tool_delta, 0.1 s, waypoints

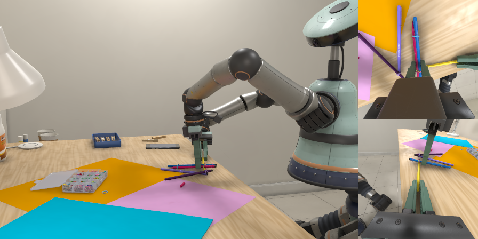R 88 404 1494, -1 40 -92, -100 1 2, 8. L 66 396 1377, 10 100 -1, 13 0 99, 13. Camera 417, 0 17 98, 100 0 0

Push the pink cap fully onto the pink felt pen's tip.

R499500500501500500493 L500501501500500500487
